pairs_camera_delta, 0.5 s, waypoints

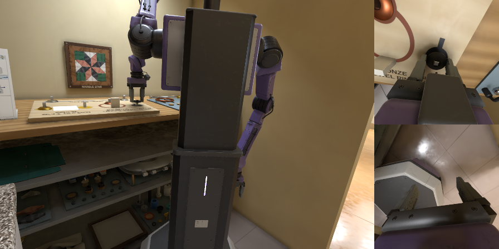R 254 399 1109, -7 96 27, 99 5 9, 94. L -283 -139 1100, -7 96 27, 77 -12 62, 51. Base. Camera 1082, 7 -96 -27

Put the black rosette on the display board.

R: position x=+0 y=+0 z=+0 | L: position x=-1 y=+15 z=+4 grip=-10 | base forward=+0 left=+0 turn_left=+0.0
